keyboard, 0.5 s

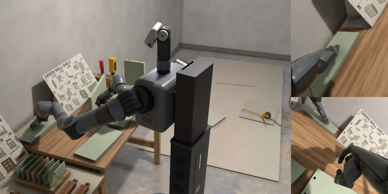R -264 1004 1680, 1 100 2, -91 0 42, 7, tips 17 29 108, 25 63 109, 6 44 75, -13 40 67. L -605 1080 1539, 7 99 -10, 68 -12 -72, 32, tips 58 -103 74, 34 -145 94, 6 -159 93, -22 -146 95. Base. Camera 1092, -1 48 88, 100 1 0

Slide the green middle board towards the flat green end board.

R> a1 L> d52 s22 x15 middle 0 6 5 B 0 0 -0.1
